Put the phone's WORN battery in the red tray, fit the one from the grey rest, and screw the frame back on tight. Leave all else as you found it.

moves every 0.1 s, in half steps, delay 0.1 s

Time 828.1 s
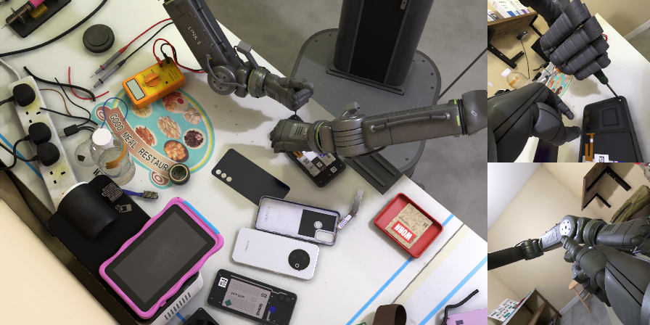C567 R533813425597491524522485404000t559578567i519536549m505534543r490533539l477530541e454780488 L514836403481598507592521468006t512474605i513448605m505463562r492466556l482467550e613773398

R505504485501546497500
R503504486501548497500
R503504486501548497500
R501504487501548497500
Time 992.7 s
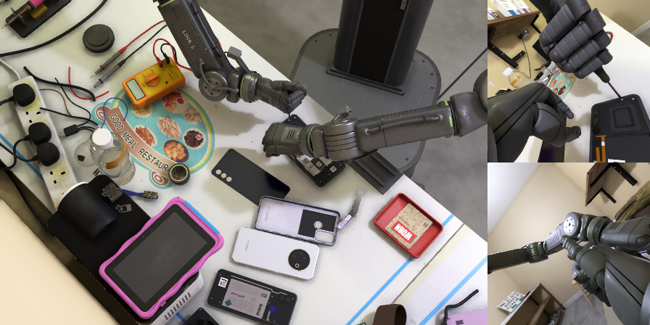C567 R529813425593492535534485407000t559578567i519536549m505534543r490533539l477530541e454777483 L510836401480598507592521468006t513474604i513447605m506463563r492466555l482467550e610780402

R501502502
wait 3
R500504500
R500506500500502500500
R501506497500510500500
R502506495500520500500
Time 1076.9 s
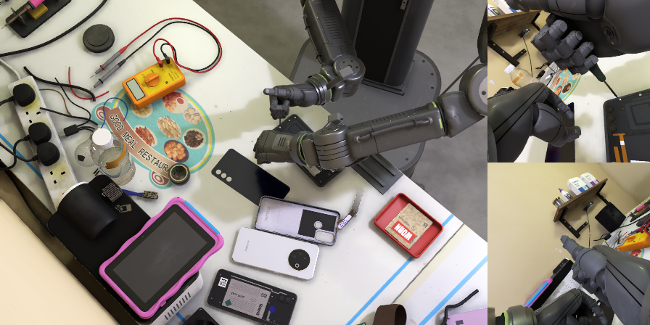C567 R509812401469493405407484532000t559578567i519536549m505534543r490533539l477530541e524819506 L506836397480598507592521468006t513474604i513447605m506463563r492466555l482467550e604781403

R541496509500384500500e315474580
R544496516500372500500e289450560
R543498525500370500500e284424532
R541498531500368500500e284398493
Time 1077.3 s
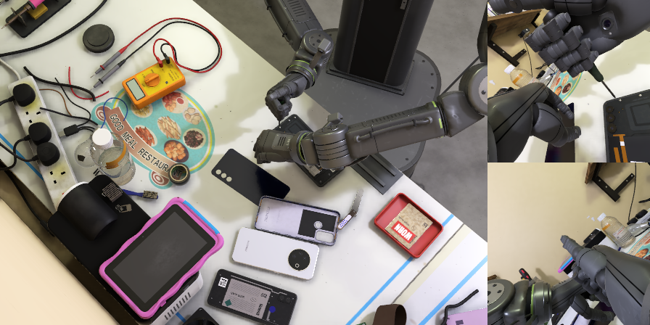C567 R518811403538492408408483464000t559578567i519536549m505534543r490533539l477530541e492812517 L506836397480598507592521468006t513474604i513447605m506463563r492466555l482467550e604781403

R534500535503368501500e291370447
R523504540503368501500
R510506544503370503500
R499508548504370505500
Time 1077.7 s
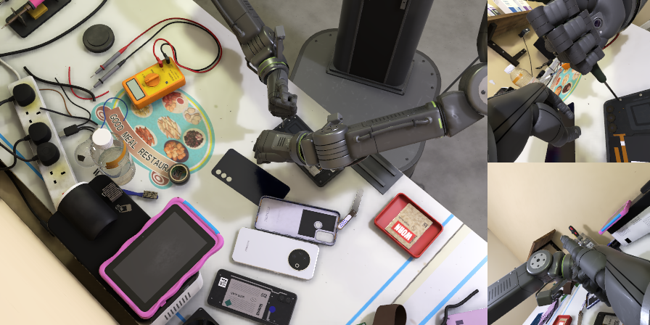C567 R526811410591490459458482411000t559578567i519536549m505534543r490533539l477530541e460790504 L506836397480598507592521468006t513474604i513447605m506463563r492466555l482467550e604781403

R490508550505368507500
R488510548505374507500
R489508535505408507500
R493506520502448506500
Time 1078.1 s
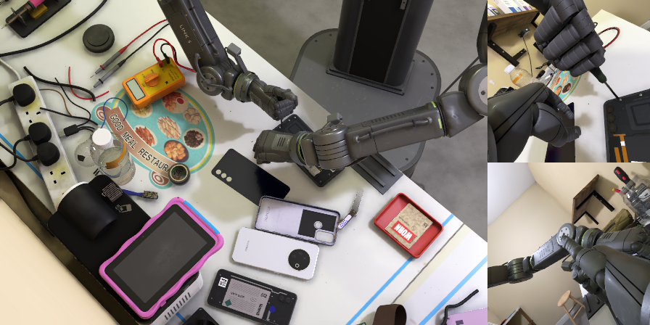C567 R524812420596492526525483405000t559578567i519536549m505534543r490533539l477530541e454777484 L506836397480598507592521468006t513474604i513447605m506463563r492466555l482467550e604781403

R499504507
R502504504
R503504501
R503504501
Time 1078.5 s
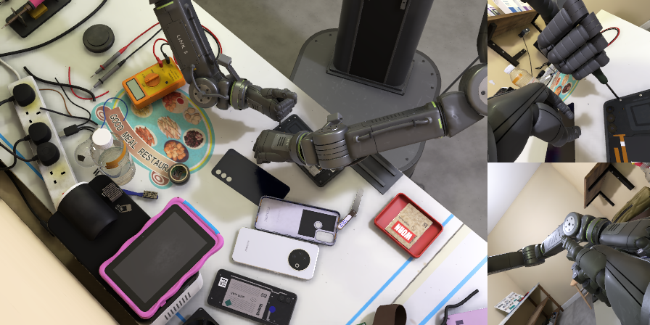C567 R524813421593493535533484407000t559578567i519536549m505534543r490533539l477530541e455777481 L506836397480598507592521468006t513474604i513447605m506463563r492466555l482467550e604781403

hold
hold
R501498502
R501494502
R501492502
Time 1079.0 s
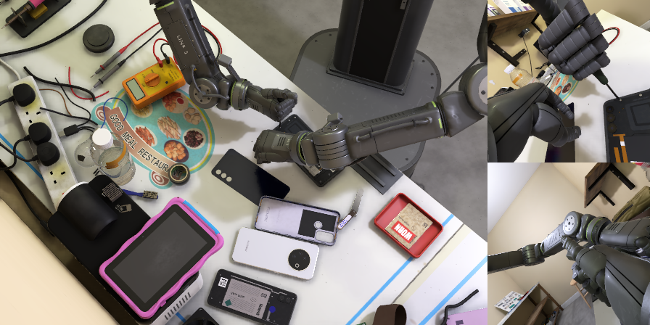C567 R524813421593493535534484407000t559578567i519536549m505534543r490533539l477530541e455777481 L506836397480598507592521468006t513474604i513447605m506463563r492466555l482467550e604781403

R503492501
hold
hold
hold
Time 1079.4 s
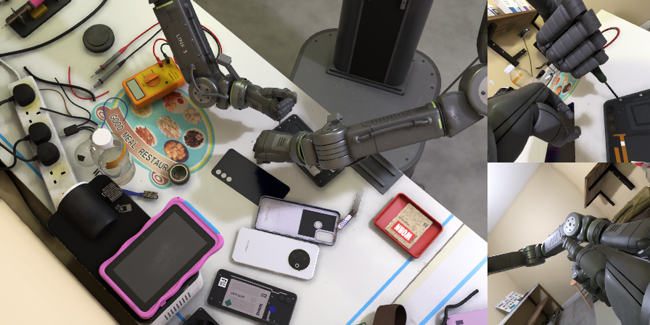C567 R524812421593493535534484407000t559578567i519536549m505534543r490533539l477530541e455776481 L506836397480598507592521468006t513474604i513447605m506463563r492466555l482467550e604781403

R503502501
hold
R503504503
R503504501
R503504501
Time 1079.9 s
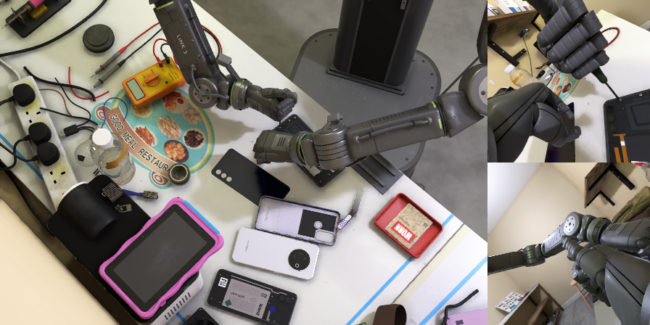C567 R524813421593493535534484407000t559578567i519536549m505534543r490533539l477530541e455777481 L506836397480598507592521468006t513474604i513447605m506463563r492466555l482467550e604781403

hold
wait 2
R501502502
R501504502
R501506502502502499500
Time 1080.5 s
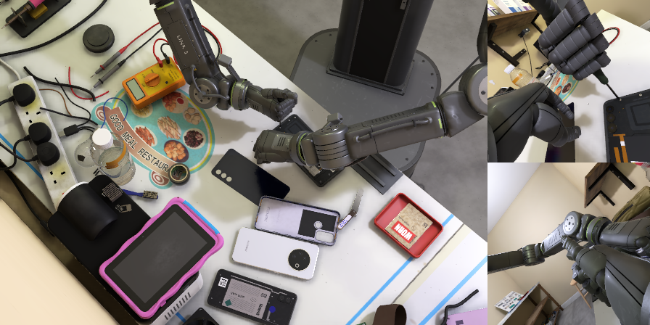C567 R524813421593493535534484407000t559578567i519536549m505534543r490533539l477530541e455777481 L506836397480598507592521468006t513474604i513447605m506463563r492466555l482467550e604781403

R502506499502510499500
R502506495502518499500
R503506492502530499500
R504504490501538497500
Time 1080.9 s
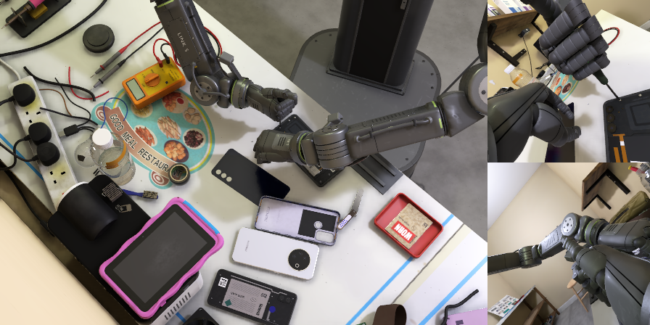C567 R524814420596494527526483405000t559578567i519536549m505534544r490533539l477530541e454777483 L506836397480598507592521468006t513474604i513447605m506463563r492466555l482467550e604781403

R505504487501544497500
R505504485501548497500
R503504486504548498500
R503504486503548497500
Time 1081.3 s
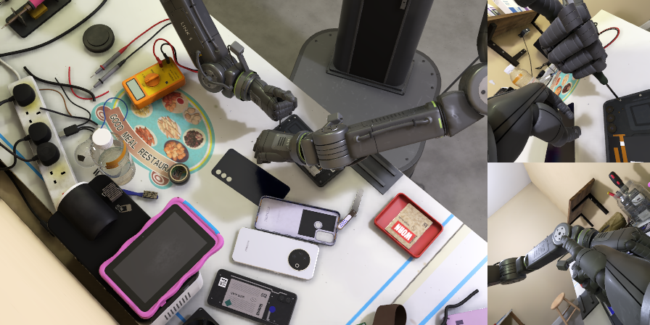C567 R525814416600494501500483401000t559578567i519536549m505534544r490533539l477530541e454780492 L506836397480598507592521468006t513474604i513447605m506463563r492466555l482467550e604781403

R503504486501548497500
R500504485501548497500
R500506485501548497500
R498504486501548497500e531546548
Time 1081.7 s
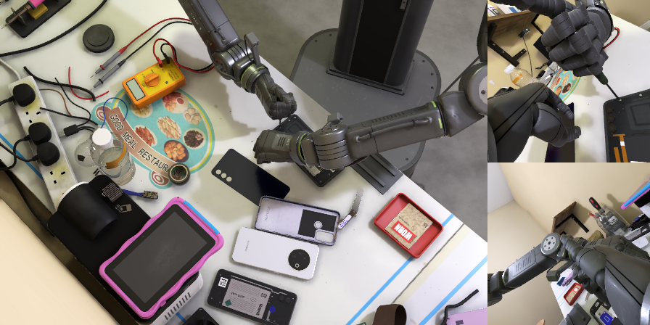C567 R525814412596493473473483405000t559578567i519536549m505534543r490533539l477530541e457786500 L506836397480598507592521468006t513474604i513447605m506463563r492466555l482467550e604781403

R496504486501550497500
R496504486501552497500
R496504484501554497500
R494504485499556498500
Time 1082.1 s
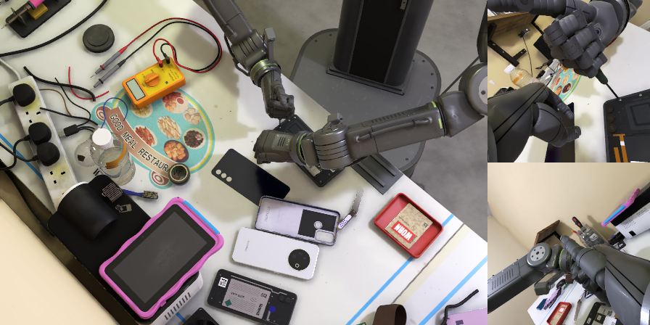C567 R524814409584493446446484417000t559578567i519536549m505534543r490533539l477530541e465795509 L506836397480598507592521468006t513474604i513447605m506463563r492466555l482467550e604781403

R491504484499560498500
R489504485499564498500e607570544
R486504486501566497500
R484504487501566497500
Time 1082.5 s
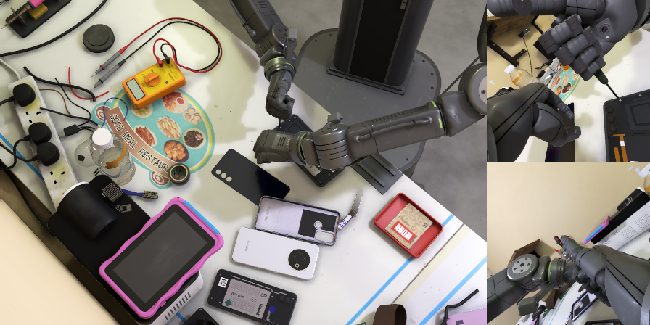C567 R521814405560493420421483441000t559578567i519536549m505534543r490533539l477530541e482807517 L506836397480598507592521468006t513474604i513447605m506463563r492466555l482467550e604781403

R482506488501566497500
R483506490499566498500
R482506493499566498500
R482504494499566498500
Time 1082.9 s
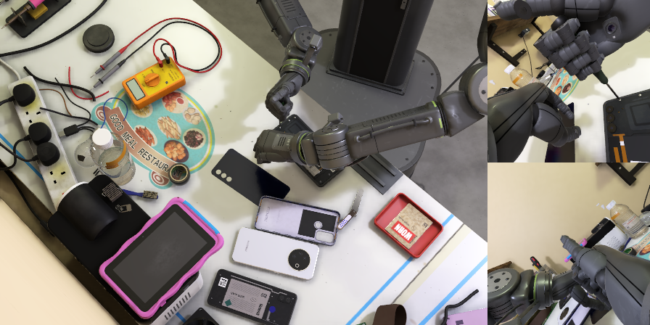C567 R517814402526493404405483475000t559578567i519536549m505534543r490533539l477530541e501815518 L506836397480598507592521468006t513474604i513447605m506463563r492466555l482467550e604781403

R481504495499566498500e588524457
R480504498499566498500e575518447
R480504500499562498500e575512447
R481504501499556498500e582508453
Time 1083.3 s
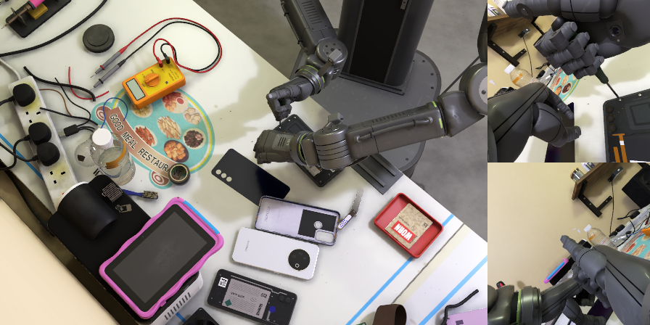C567 R512814401489494401402483512000t559578567i519536549m505534543r490533539l477530541e515818511 L506836397480598507592521468006t513474604i513447605m506463563r492466555l482467550e604781403

R486504504497548499500
R489504505497538499500
R493500503497524499500
R496496500
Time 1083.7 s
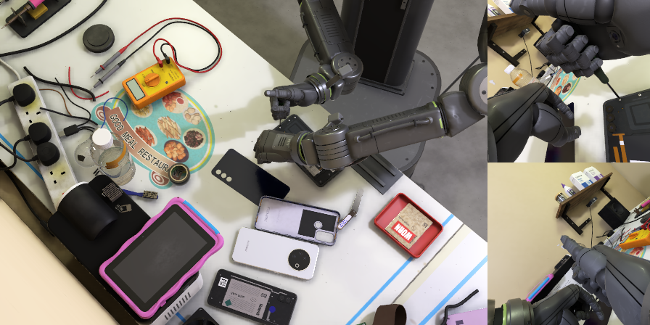C567 R509814402466494406408484535000t559578567i519536549m505534543r490533539l477530541e525819505 L506836397480598507592521468006t513474604i513447605m506463563r492466555l482467550e604781403

R498492501
R499488503
hold
R501494502
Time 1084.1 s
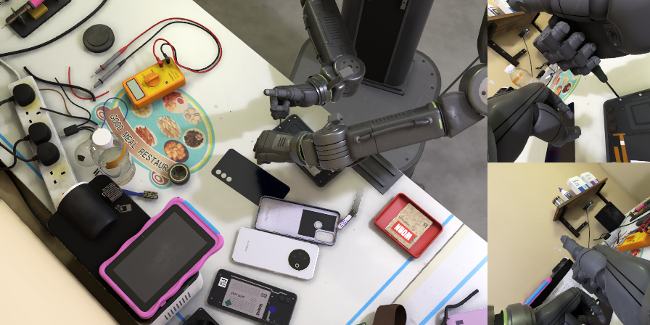C567 R509812402464493407408484536000t559578567i519536549m505534543r490533539l477530541e526819504 L506836397480598507592521468006t513474604i513447605m506463563r492466555l482467550e604781403

hold
hold
hold
R513498501500458500500
R529496501500416500500e372492567
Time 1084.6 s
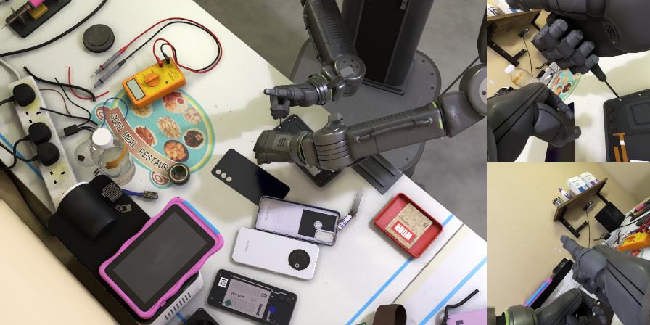C567 R509812401469493405406484532000t559578567i519536549m505534543r490533539l477530541e524819506 L506836397480598507592521468006t513474604i513447605m506463563r492466555l482467550e604781403

R541496509500384500500e314474578
R544496516500372500500
R543498525500370500500
R541498531498368501500
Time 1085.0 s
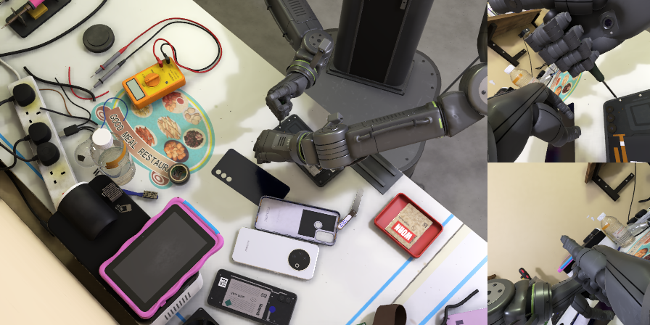C567 R518811403538492408408484464000t559578567i519536549m505534543r490533539l477530541e492812517 L506836397480598507592521468006t513474604i513447605m506463563r492466555l482467550e604781403

R534500535500368500500
R523504540503368501500
R510508544504370505500
R498508546504370505500
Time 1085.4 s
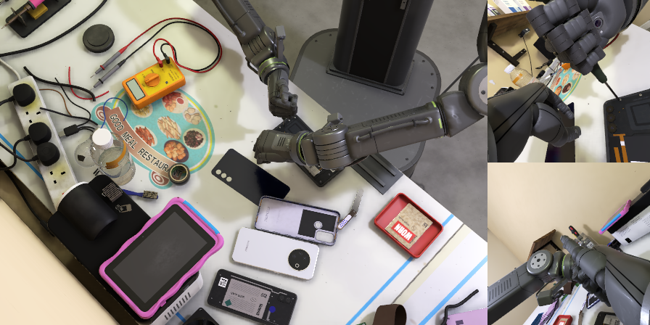C567 R526811410591490459458482411000t559578567i519536549m505534543r490533539l477530541e461791504 L506836397480598507592521468006t513474604i513447605m506463563r492466555l482467550e604781403

R489508550504368505500
R486508549505372507500
R487510536506408508500
R493508520503448507500
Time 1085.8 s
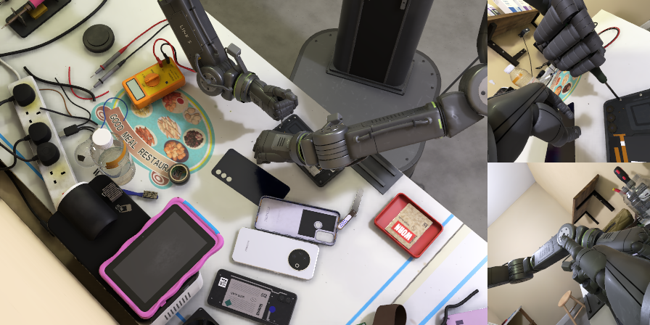C567 R524812419596492527525483405000t559578567i519536549m505534543r490533539l477530541e454777484 L506836397480598507592521468006t513474604i513447605m506463563r492466555l482467550e604781403

R499504509
R502502504
R503504501
R503504501
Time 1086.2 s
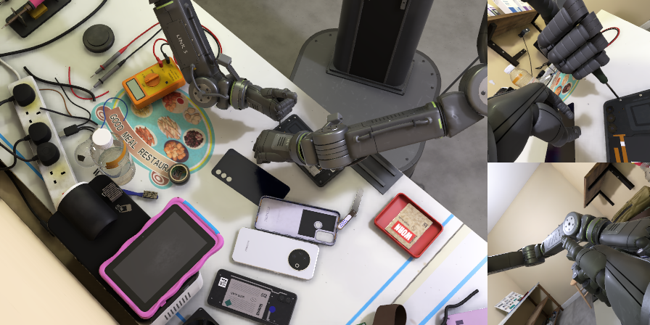C567 R524813421593493535534484407000t559578567i519536549m505534543r490533539l477530541e455777481 L506836397480598507592521468006t513474604i513447605m506463563r492466555l482467550e604781403

hold
hold
R503498501
R503494501
R503492501
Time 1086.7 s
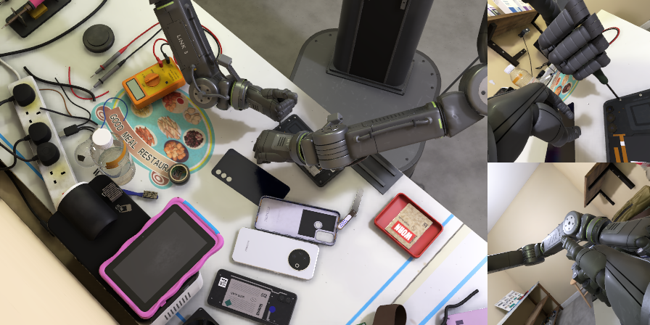C567 R524813421593493535534484407000t559578567i519536549m505534543r490533539l477530541e455777481 L506836397480598507592521468006t513474604i513447605m506463563r492466555l482467550e604781403

hold
hold
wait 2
R503500501
R503502501
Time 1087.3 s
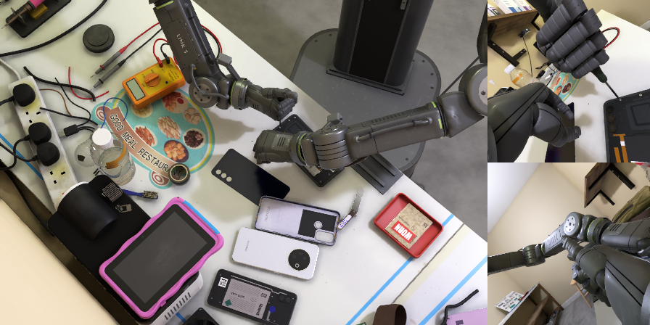C567 R524813421593493535534484407000t559578567i519536549m505534543r490533539l477530541e455776481 L506836397480598507592521468006t513474604i513447605m506463563r492466555l482467550e604781403

R503504501
R503504501
R503504501
hold
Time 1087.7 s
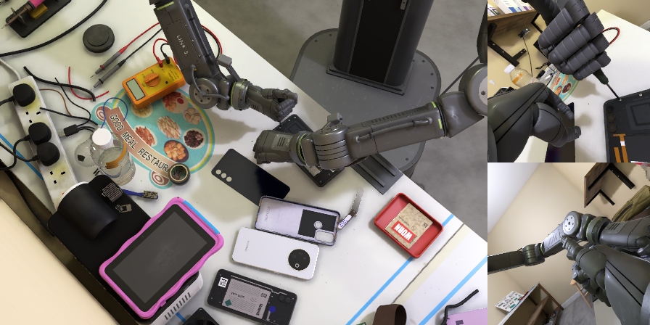C567 R524813421593493535534484407000t559578567i519536549m505534543r490533539l477530541e455777481 L506836397480598507592521468006t513474604i513447605m506463563r492466555l482467550e604781403

hold
R501504502
R500506500500502500500
R501506497502510499500
R504506494502520499500
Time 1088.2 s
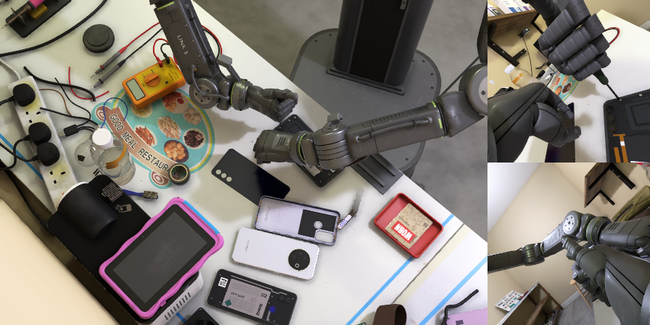C567 R524814421594494535533484407000t559578567i519536549m505534544r490533539l477530541e455777481 L506836397480598507592521468006t513474604i513447605m506463563r492466555l482467550e604781403

R505506491502530499500
R506506489501538497500
R505504487501544497500
R505504487501546497500
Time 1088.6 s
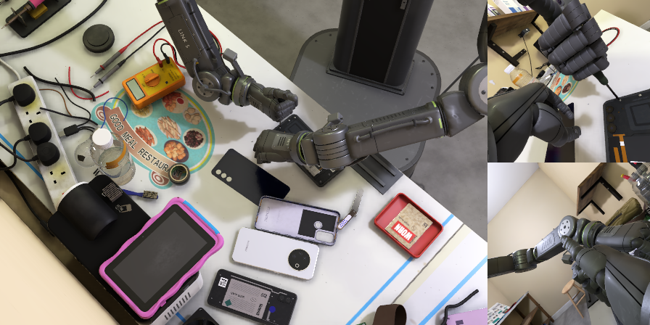C567 R525814418598494518517484403000t559578567i519536549m505534544r490533539l477530541e454778487 L506836397480598507592521468006t513474604i513447605m506463563r492466555l482467550e604781403

R503504486501548497500
R503504486501548497500e509526546
R500504485501548497500
R500506485501548497500
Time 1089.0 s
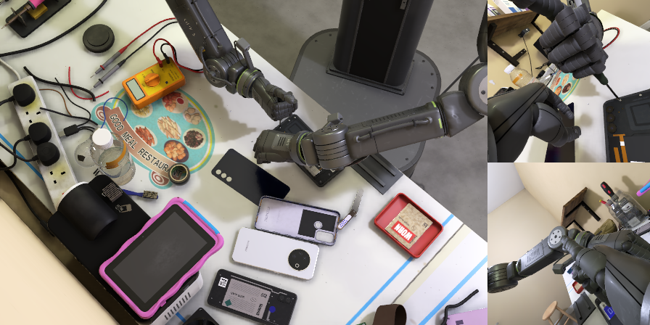C567 R525814415599494490489484402000t559578567i519536549m505534543r490533539l477530541e455782496 L506836397480598507592521468006t513474604i513447605m506463563r492466555l482467550e604781403

R500506485501548497500
R498504486501548497500
R496504486501550497500
R496504486499552498500
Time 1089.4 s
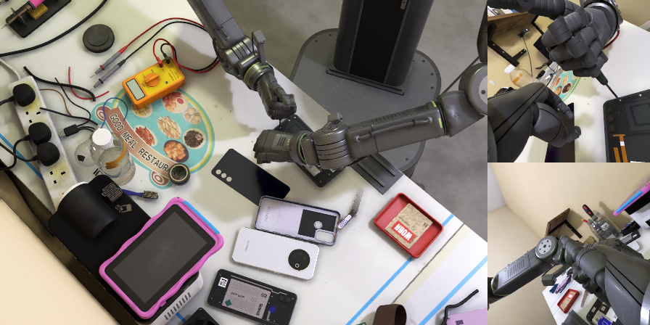C567 R525814411593494463463484409000t559578567i519536549m505534543r490533539l477530541e460790505 L506836397480598507592521468006t513474604i513447605m506463563r492466555l482467550e604781403

R495504487499554498500
R494504485499556498500e582570555
R489504485498560496500e594572549
R489504485498564496500e607570542
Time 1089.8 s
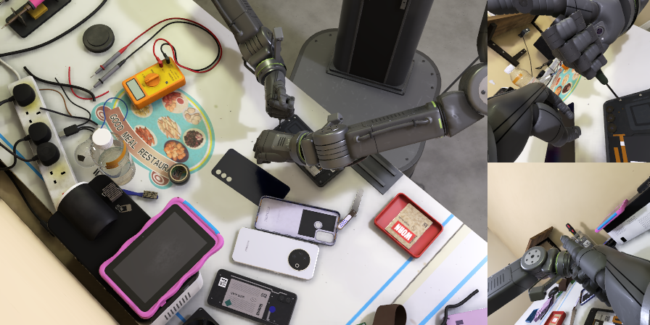C567 R523814407577494436436483425000t559578567i519536549m505534543r490533539l477530541e472801514 L506836397480598507592521468006t513474604i513447605m506463563r492466555l482467550e604781403

R486504486501566497500
R486506486501566497500
R482506488501566497500
R483506490501566497500
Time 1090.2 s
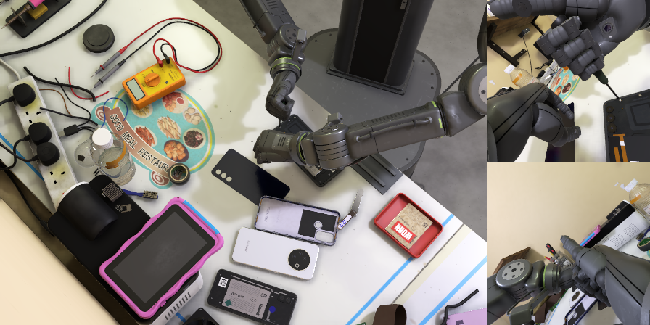C567 R520814404548493413413483453000t559578567i519536549m505534543r490533539l477530541e492811519 L506836397480598507592521468006t513474604i513447605m506463563r492466555l482467550e604781403

R482506493499566498500
R480506493499566498500e608530472
R479504496499566498500e586522457
R480504498499566498500e575518447
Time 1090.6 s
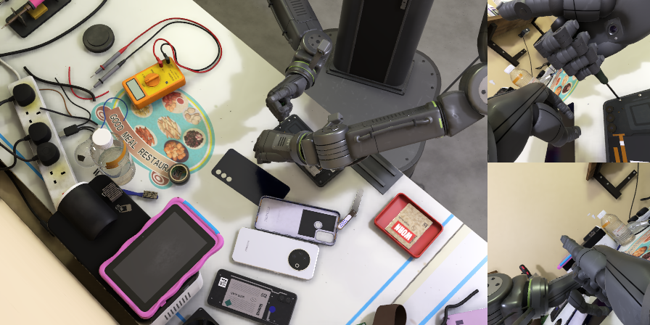C567 R515814402512494401402483489000t559578567i519536549m505534544r490533539l477530541e509817515 L506836397480598507592521468006t513474604i513447605m506463563r492466555l482467550e604781403

R480504500497562499500e578512448
R484504503497556499500e584508452
R486504504497548499500
R489504505497538499500
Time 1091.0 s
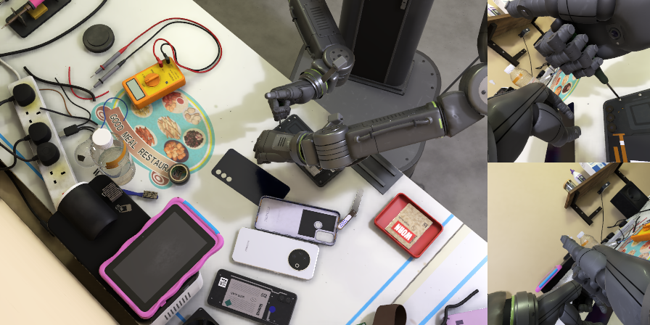C567 R511814401477494403404484524000t559578567i519536549m505534543r490533539l477530541e522818507 L506836397480598507592521468006t513474604i513447605m506463563r492466555l482467550e604781403

R493500503497524499500
R496496502
R498492501
R498488501
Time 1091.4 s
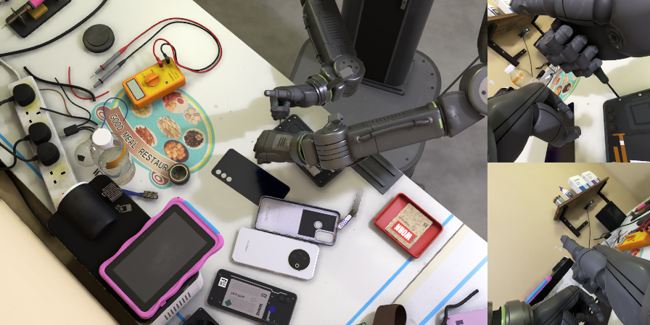C567 R509814402465494407408484536000t559578567i519536549m505534543r490533539l477530541e526818504 L506836397480598507592521468006t513474604i513447605m506463563r492466555l482467550e604781403

hold
R501494502
hold
hold
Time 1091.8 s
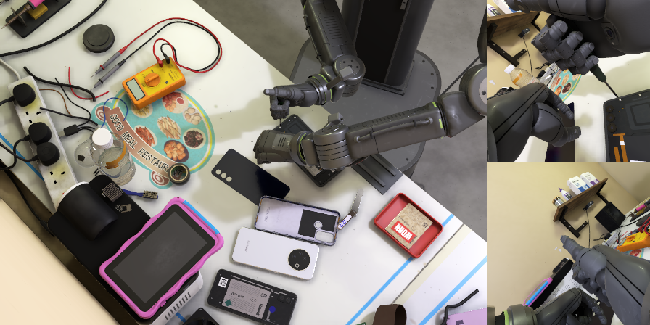C567 R509812401464493407408484537000t559578567i519536549m505534543r490533539l477530541e526818504 L506836397480598507592521468006t513474604i513447605m506463563r492466555l482467550e604781403

R513498501500458500500
R529496501500416500500e372492567
R541496509500384500500e315474580
R545498518500372500500e289450560
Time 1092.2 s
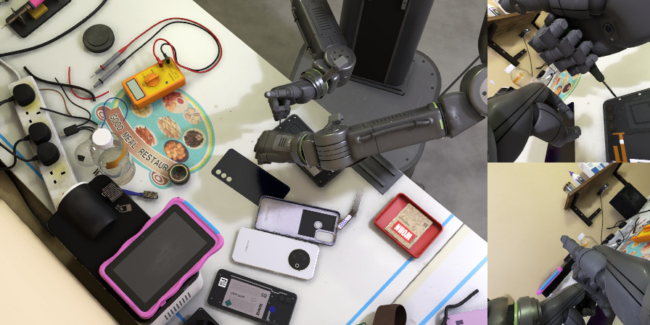C567 R514812401501493400401484501000t559578567i519536549m505534543r490533539l477530541e510817513 L506836397480598507592521468006t513474604i513447605m506463563r492466555l482467550e604781403

R543498525500370500500e284424532
R541498531500368500500e284400493
R534500535500368500500e289372447
R523504540503370501500e310352404
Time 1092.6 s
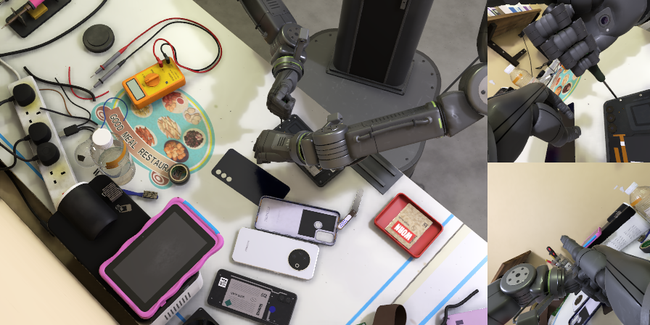C567 R524811406570490429428483432000t559578567i519536549m505534543r490533539l477530541e475803514 L506836397480598507592521468006t513474604i513447605m506463563r492466555l482467550e604781403

R508506544503370503500
R499508548504370505500
R490508550505368507500
R488510548505372507500
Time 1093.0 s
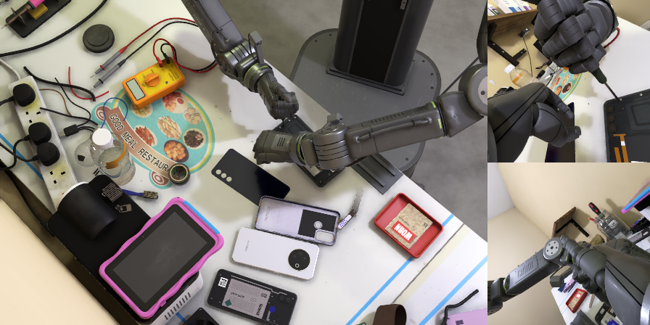C567 R526811415599490495493482402000t559578567i519536549m505534543r490533539l477530541e454781493 L506836397480598507592521468006t513474604i513447605m506463563r492466555l482467550e604781403

R487510536505406507500
hold
R498504510
R502504506499494503500
